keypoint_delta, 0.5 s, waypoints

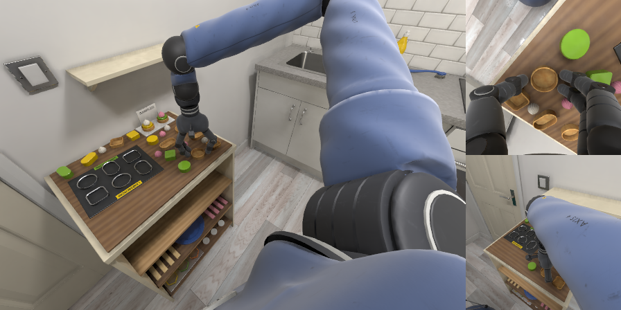R -141 520 541, 0 100 1, -100 0 -6, 58, tips 0 -41 177, 15 40 178, -15 40 178. Base. Camera 564, 0 71 70, 100 0 0

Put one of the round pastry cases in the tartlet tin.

R500506500476500498524499501t500505499i500490500m500494500 B500500500
